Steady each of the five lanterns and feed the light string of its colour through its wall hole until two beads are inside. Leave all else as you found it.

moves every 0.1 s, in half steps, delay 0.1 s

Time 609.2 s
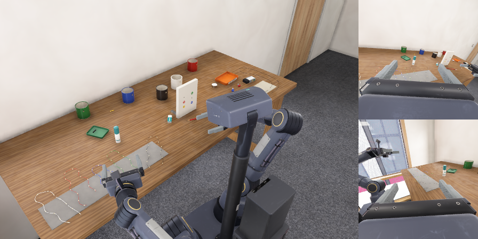C537 R529711516408507460461503592110e607673474 L449689434475507596595484526110e522708331

hold
R500498500 L500498500
R500490500e500492500 L500490500e500492500
R500482500e500480500 L500482500e500482500
R500472500e499470501 L500474500e500472500
R500466500e499462501 L500466500e500464500
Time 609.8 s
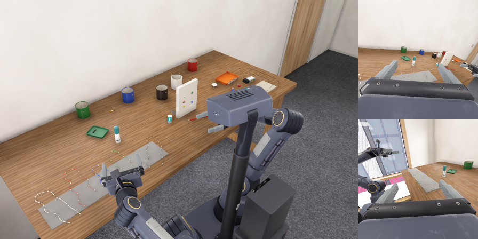C537 R529709516408507460461503592110e607671473 L449687434475507596595484526110e522706331

R500458500e500458500 L500458500e500458500
R500450500e503456497 L500450500e500452503
R500446500e504458496 L500446500e500450503
R500446500e503458497 L499446501e500452503
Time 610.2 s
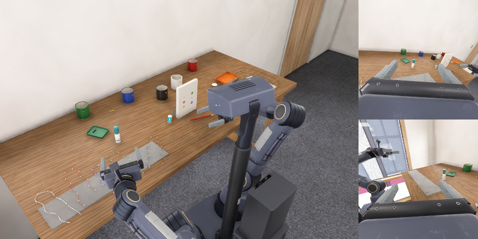C537 R529702516408507460461503592110e607663473 L449680434475507596595484526110e522698331

R499454501e501458499 L499454501e499456501
R499456501e500458500 L500456500e500458500
R500460500e499458501 L500460500e501460499
R500458500e500458500 L500458500e500460500
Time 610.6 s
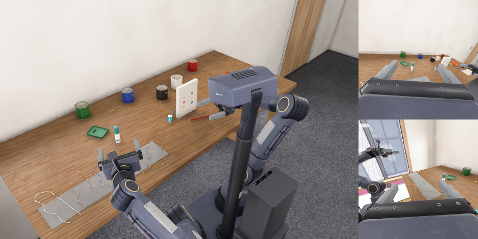C537 R529690516408507460461503592110e608654473 L449668434475507596595484526110e522688332

R499458499e500458500 L499458499e500458500
R500460500e500458500 L500460500e500460500
R500458500e500458500 L500458500e500460500
R500458500e500458500 L500458500e500458500
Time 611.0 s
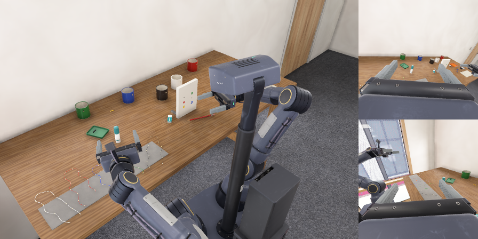C537 R529681516408507460461503592110e608645473 L449659434475507596595484526110e522679331

R500458500e500456500 L500458500e500458500
R500458500e500458500 L500458500e500458500
R500458500e500458500 L500458500e500458500
R500456500e500458500 L500456500e500456500
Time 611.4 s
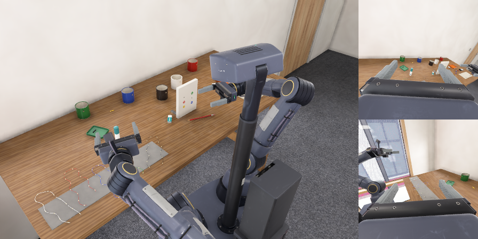C537 R529673516408507460461503592110e608636473 L449650434475507596595484526110e522671331

R500458500e499456501 L500458500e499458499
R499456499e499456501 L500456500e499456499
R499456499e499456501 L499456499e500456500
R500458500e500456500 L500456500e500456500
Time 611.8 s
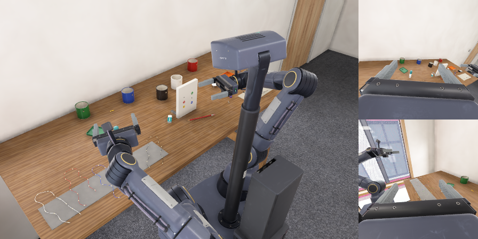C537 R529664516408507460461503592110e608627473 L449641434475507596595484526110e522662331

R500456500e500456500 L500456500e500456500
R499456501e500456500 L500456500e500456500
R499456501e500456500 L499456501e500456500
R500458500e500458500 L499458501e500458500
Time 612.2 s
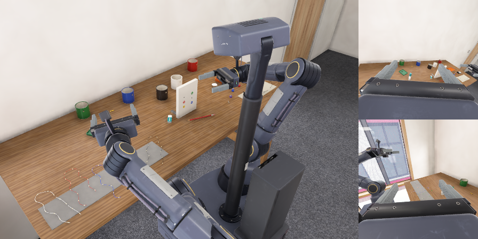C537 R529655516408507460461503592110e608618473 L449632434475507596595484526110e522653331

R500456500e500458500 L500458500e500458500
R500458500e500458500 L500458500e500458500
R500464500e497458503 L500464500e500462497
R500472500e494458505 L500472500e499466496
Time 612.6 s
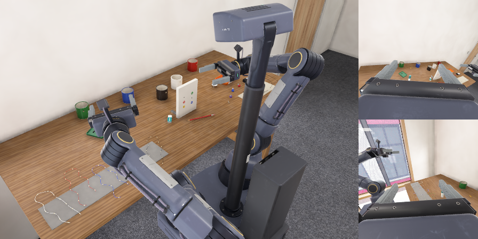C537 R529646516408507460461503592110e608609473 L449624434475507596595484526110e522644331

R500480500e496470504 L499480499e500476497
Re499486501
hold
hold
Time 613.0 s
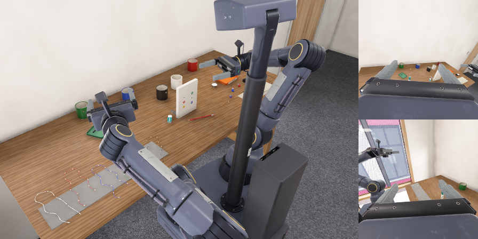C537 R529642516408507460461503592110e607603474 L449619434475507596595484526110e522639331

hold
hold
R498504504501502499500 L496512501494508500500
R497510508502504496500 L489528502489518499500
R494518514502506493500 L480550505482534501500
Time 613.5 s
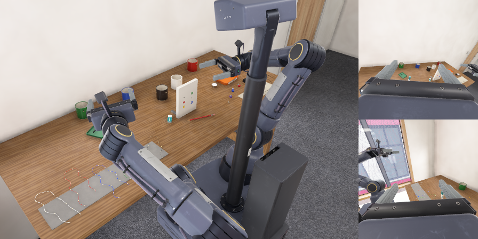C537 R529642516408507461461503592110e607603474 L449620434475507597595484526110e521638331

R493524520503508492494 L473568503474544502473
R493532525505510490500 L467586503469554504500e374464510
R492538529505512487460 L463596501464560508460e361458526
R490544533505516485460 L462598500464562511460e360454546
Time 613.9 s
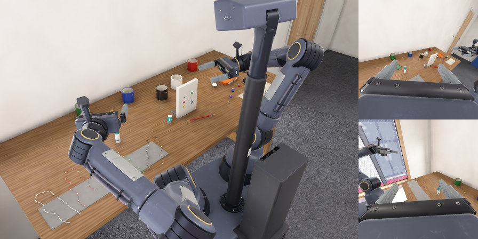C537 R528647520407513466466503594110e605603475 L444634434505524597599488498110e501633330

R490550539505518482460 L462596497464560514460e374454563
R492552542507518480460 L462594494467560517460e382462572
R494552541505518479460 L459592494471558521460e390474575
R494550538504516480460 L459586494475554523460e405484570
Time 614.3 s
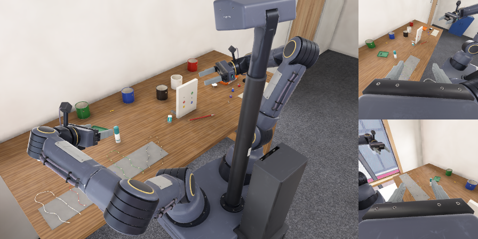C537 R525657528406526478478503597070e603602478 L435654434542549576590491456070e473625342

R493548536504516483467 L461584492478552526460e411498565
R492552539504518483500 L458586492479556527460e407522552
R492554539504518480500 L454592491479558530500
R494556541502518479500 L451594491481560533460
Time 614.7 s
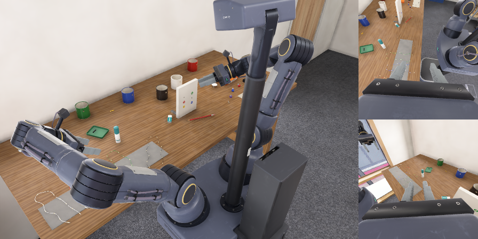C537 R524668536408538490490502599024e599602481 L427672432557568547567496426057e453625355

R494556541502520479500 L447596492484562536473
R495556542501520477500 L445596493488562538500
R495554542500520479500 L444594494492562539500
R497554541501520480500 L441594494498562540500
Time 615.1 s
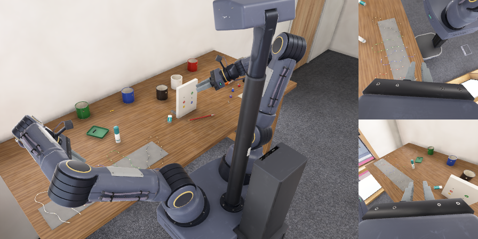C537 R522678544413550501502501600024e595601486 L417689431553583517534497406016e436636364

R497552538499518482500 L442592496502562538500
R497546532498516483500 L442592499505562538500e470548506
R497540530499514484500 L442590501510562537500e475552496
R499534525499512487500 L443586506513560535500
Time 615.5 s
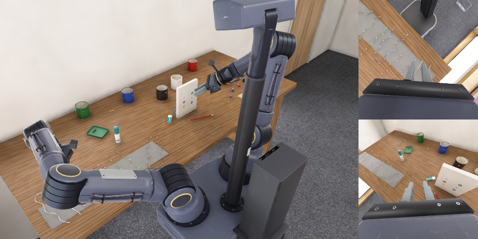C537 R520691553424563512517501599024e588602492 L403711429529596495485499401016e429645368

R499528520499510490500 L450578505514554530500
R501520516499508493500 L462560505514544525500
R499514511499506493500 L473544503510530517500
R501508507 L484524503508518512500
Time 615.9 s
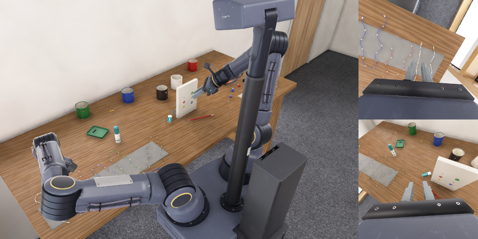C537 R520697557429569517523500597024e584602496 L393726430508600495451500413016e426654365

hold
hold
hold
hold
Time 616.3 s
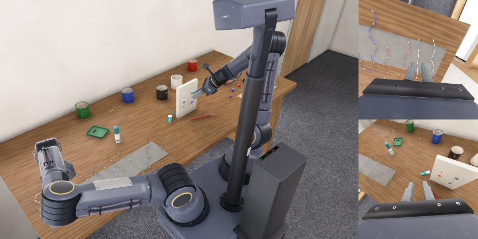C537 R519699559431571518525500597024e582603497 L389731431501600499441500419016e426656364

hold
hold
R504498499 L504498499
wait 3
L501516499
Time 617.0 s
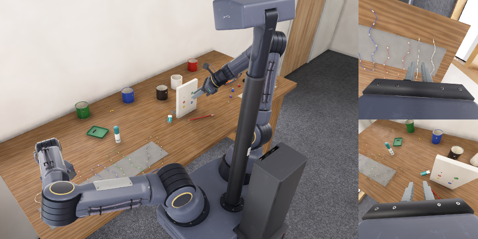C537 R520698559431571518525500597024e583603497 L390731431501600499442500419016e426656364

L503536500
L503562500
L501574501
L501566501
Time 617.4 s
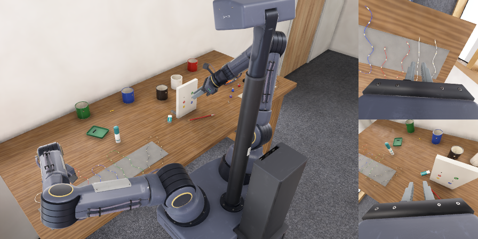C537 R520698559431571518525500597024e583603497 L390738431501600499442500419016e424659364

L503546500
L503522500
hold
hold
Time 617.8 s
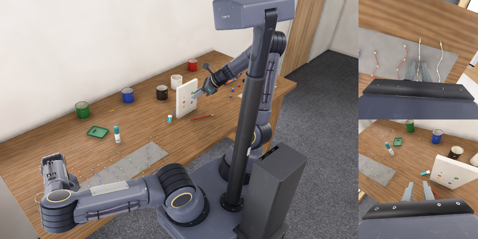C537 R520698559431571518525500597024e583603497 L390749431501600499442500419016e422666365

L501498499
hold
L501502499
L501506499
L501508499
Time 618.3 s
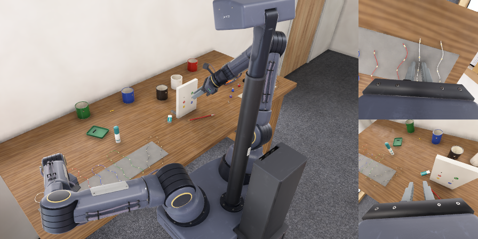C537 R520698559431571518525500597024e583603497 L390749431501600499442500419016e422666365

L503508500
L503508500
L503508500
L501498499
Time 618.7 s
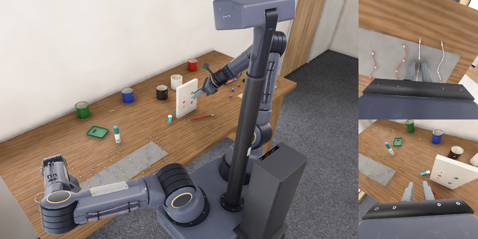C537 R520698559431571518525500597024e583603497 L390751431501600499442500419016e422667365

hold
hold
L503498500
hold
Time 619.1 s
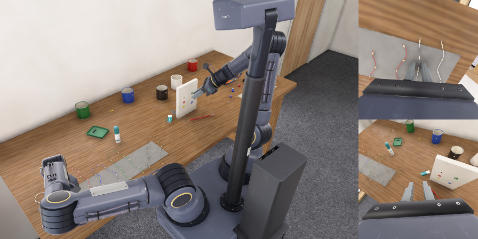C537 R520698559431571518525500597024e582603497 L390751431501600499442500419016e422667365

hold
L501500499
L501500499500500500484
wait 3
L501502499
hold
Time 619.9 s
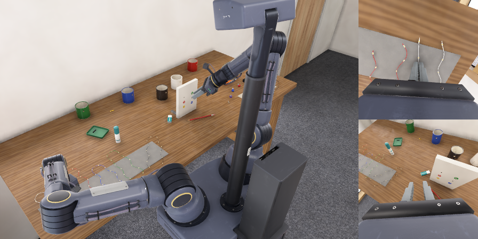C537 R520698559431571518525500597024e583603497 L390751431501600499442500419000e422667365

hold
hold
R497498497500498500500 L501482499
R495498494500496500500 L501460499
R489498491501494501500 L501426499
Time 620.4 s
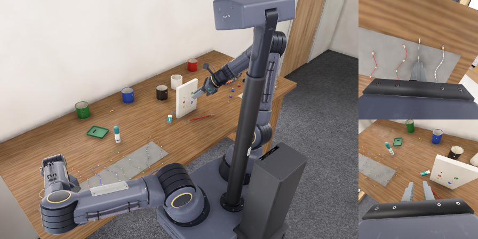C537 R520698559431571517525500597024e582603497 L390750431501600499442500419000e422666365

R485498489501494501500 L503402500
R479496489499492501500 L506382500500496500500
R475496490499490501500 L513374499497488500500
R471496492501486501500 L527368497496474501500
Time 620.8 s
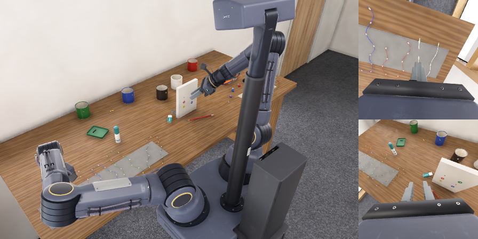C537 R516698557430570514520500598024e581603497 L390731431501600499442500418000e426655364

R466496493501484501500 L541372498494460500500
R460496498500484503500 L551376497493450501500
R456496505500482503500 L558380499492446500500
R456496508500482503500 L567384499492444500500
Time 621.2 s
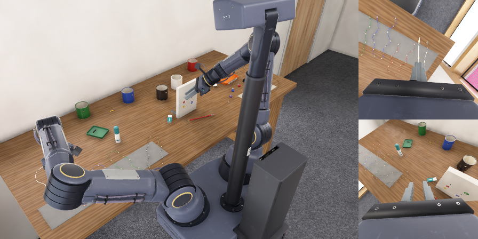C537 R508697556428569507510500600024e577604500 L397704431501600496465496406000e434637365

R453496510500480503500 L576388501490440498500
R454496512500480503500 L591400502490438498500
R454498515500480503500 L602412505490438498500
R457496515500480503500 L611430510492440497500e587432521
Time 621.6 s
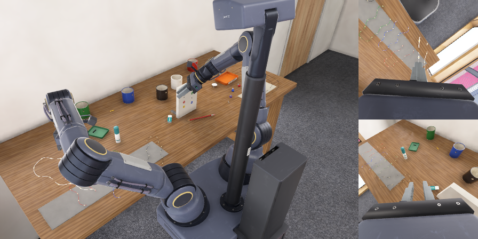C537 R498697558427568496495500600024e569607506 L413682431504599490507490401000e449620368

R457496518500480503500 L624442517493440495500e594436526
R458496519500482503500 L628460527493440493500e577452525
R458498519500482503500 L627470541493440493500e547472522
R455498519500480503500 L622480557495440491500e541474533
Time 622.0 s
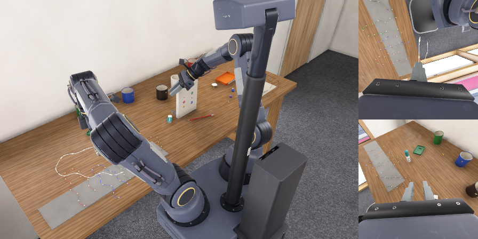C537 R490697561427567487483501598024e561612513 L433670434509599487542485411000e467607373

R457496521500480503500 L617486569495440491500
R458496522500480503500 L609494585495440491500
R461496522500482503500 L599498594496442490500e595462595
R461496522500482503500 L587500605499440490500e598472608
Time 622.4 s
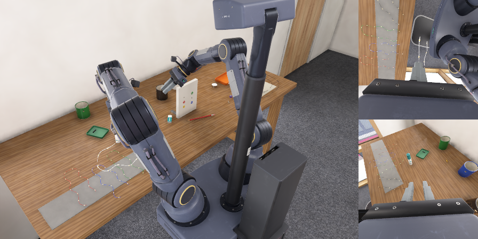C537 R481696566429566476469501595024e553620520 L458667447520597489574478437000e478600383

R464498519500482503500 L574500611500442492500
R467498517501484501500 L558502620500442492500
R470498514501486501500 L545502627502442490500
R474496513500488503500 L538502631503442492500
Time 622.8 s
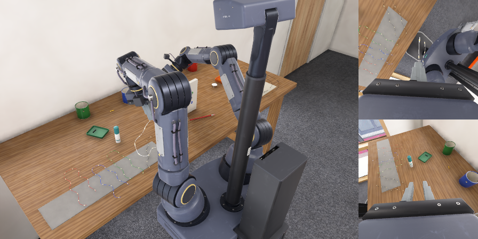C537 R472696571432565466455500589024e546630526 L477667473529596498593471478000e497596406

R477496510500490503500 L533498632503442492500
R483496508499492501500 L524494621505448493500
R486498505500492500500 L516492607505454493500
R490500504 L510492580506464495500
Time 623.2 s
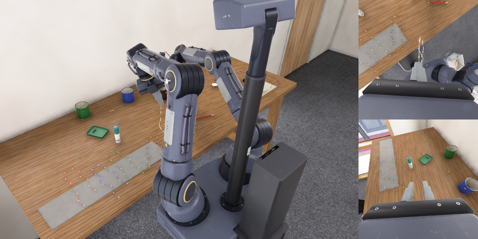C537 R467696574435564460448500585024e542638530 L484668500533594510593466515000e505601427

R493498501501496501500 L506492551504476496500
R496496498 L502492526504488499500
L498496507503496500500
hold
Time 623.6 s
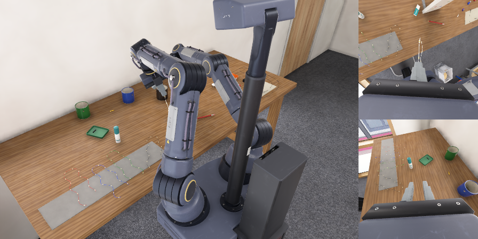C537 R465696575436564458445499584024e540642532 L485667512533593518587463531000e507604435

hold
hold
hold
R499498496 L497498494
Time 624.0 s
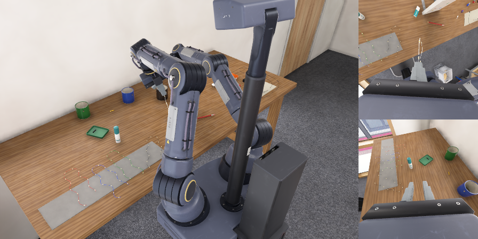C537 R465696575436564458445499584024e540642532 L485667513533593519587463531000e507604434

R497498494
hold
hold
hold
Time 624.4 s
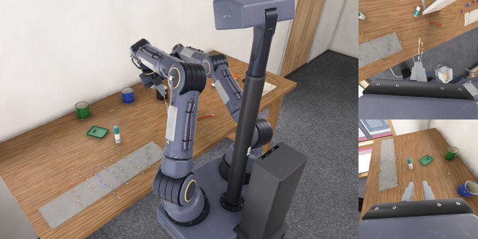C537 R464696575436564458445500584024e540642532 L485667512533593519587463531000e507604434

hold
hold
hold
hold
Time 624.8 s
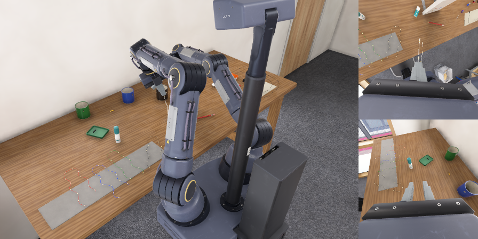C537 R465696575436564458445499584024e540642532 L485667512533593519587463531000e507604434

hold
hold
hold
hold
hold
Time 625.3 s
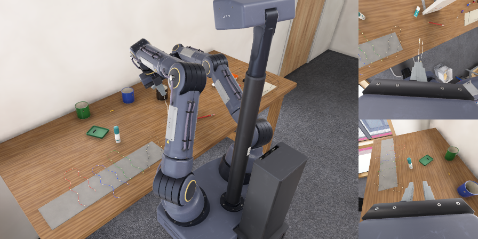C537 R465696575436564458445499584024e540642532 L485667512533593519587463531000e507604434

hold
B501496501
B503490502
B506482504
R504500502 B508475505
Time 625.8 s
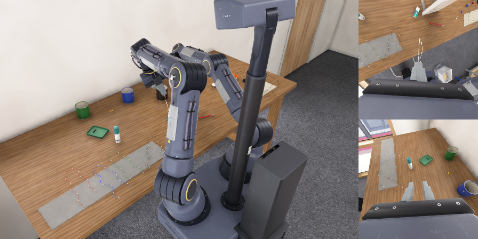C537 R465695576436564458445499583024e541642533 L486666514533592519587463532000e508604436

B510468507
B512462508
B514454510
B516449511
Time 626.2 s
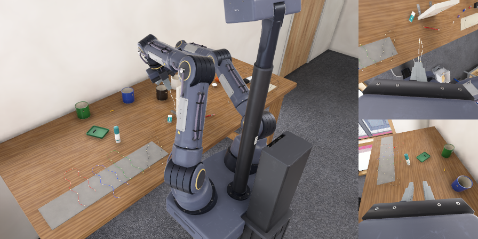C537 R470695588437564457443499582024e546642545 L492666525532593520586463533000e514604446

B518444512
B520439513
B520437514
B521433515
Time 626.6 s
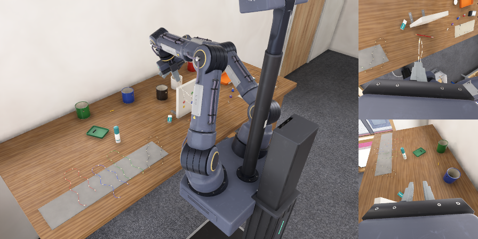C537 R477696607438564454440500580024e554642565 L501667545532593521585463537000e526604466

B522431515
B523430515
B523429515
B522430515
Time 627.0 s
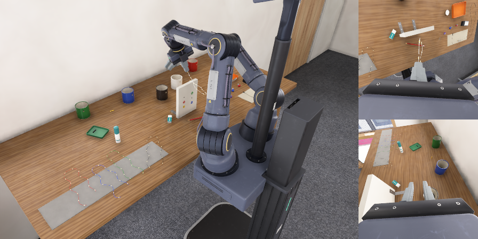C537 R485696629440564452437499577024e563642591 L512666569531593522583463540000e540604491

B522431515
R499496493500500500500 B522430515
B521434514
B520437513
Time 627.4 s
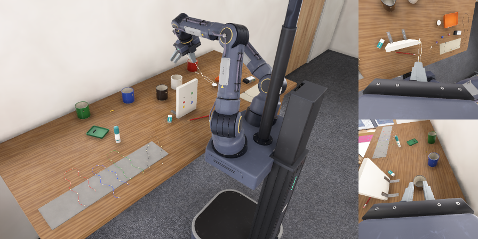C537 R492696652443564449433500575024e572642618 L521667593530593523582463544000e553604516

B519441513
B517448512
B515453510
B513459508
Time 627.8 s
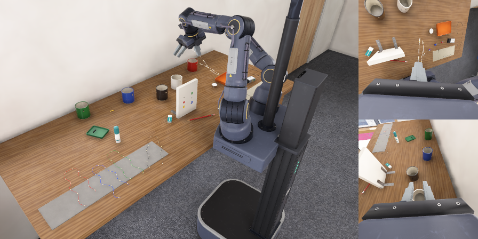C537 R496696670444564447431500572024e578642641 L528667612529593524580463547000e563604539

B511465508
B509471507
B506479504
B504487502
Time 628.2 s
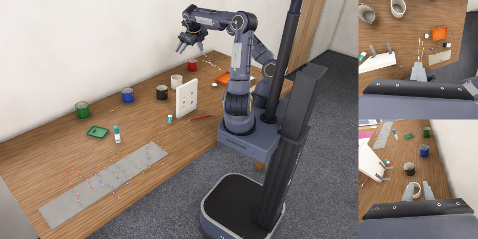C537 R499696683446564446429500571024e581642655 L532667626528593525579463549000e569604552

B502494501
hold
hold
hold
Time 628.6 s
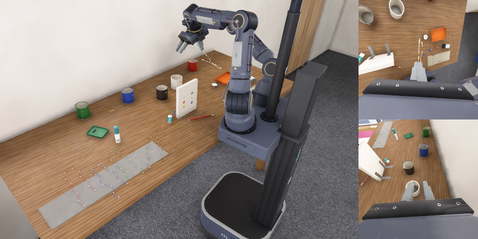C537 R500696684446564446429500571024e582642658 L533666627528593525579463549000e570604556

hold
hold
hold
R500502494 L501514501
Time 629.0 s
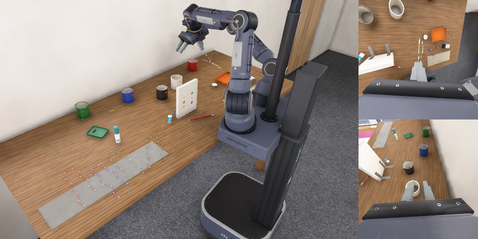C537 R500696685446564446429500571024e582642658 L533667628528593525579463549000e570604556

R500508494 L502534509
R497514494 L506562519
R497520494 L509582527
R498526491 L511602536
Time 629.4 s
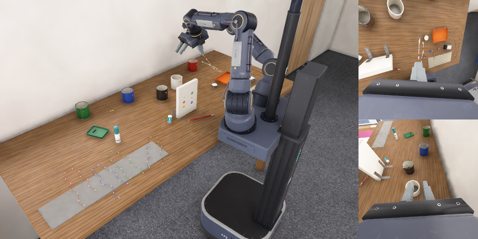C537 R499698684446564446429500571024e582643658 L533676631528593525579463549000e570605559

R498528491 L511612539
R496536490 L512618540e497546568
R496540490 L511616539e495550566
R495546488 L511614539e490554563
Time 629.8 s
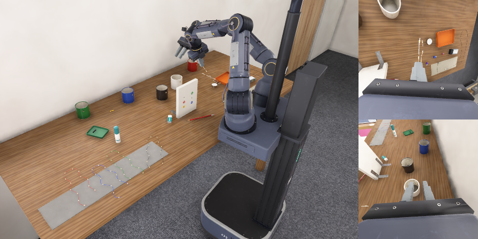C537 R499705683446564446429500571024e581645659 L536699639528593525579463549000e570613571

R495548488 L507614534e483558561
R495546488 L491602519e476554551
R495542488500502500500 L474590504
R496536490 L458570489
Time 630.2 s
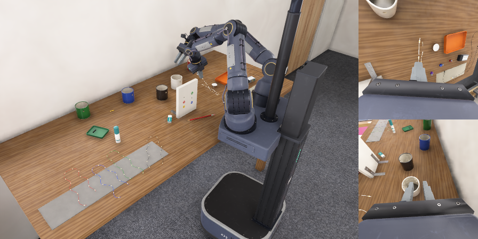C537 R497715681446564446429500571024e579648659 L535723646528593525579463549000e567624583

R498530491 L448554482
R498526491 L443540479
R499520493 L444534480
R500514494 L451526488
